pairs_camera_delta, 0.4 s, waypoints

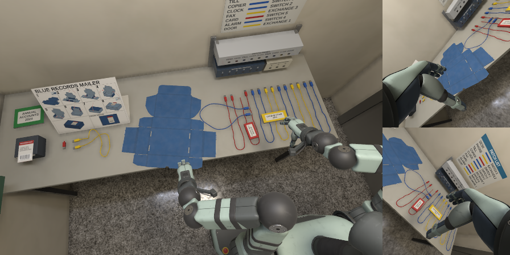R 385 26 887, 1 36 93, -20 -91 35, 81, tips 13 -10 103, 18 89 104, 3 90 105, -11 90 102. L -12 193 893, 1 36 93, 21 91 -35, 81, tips 13 10 103, 18 -89 104, 3 -90 105, -11 -90 102. Base. Camera 2084, 0 -35 -94

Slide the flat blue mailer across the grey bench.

R: position x=+2 y=+0 z=+0 rotation rx=+0.1 ry=-0.2 rz=+0.1 | L: position x=+2 y=-1 z=-2 rotation rx=+0.1 ry=-0.2 rz=+0.1 | base forward=+15 left=+41 turn_left=+1.2
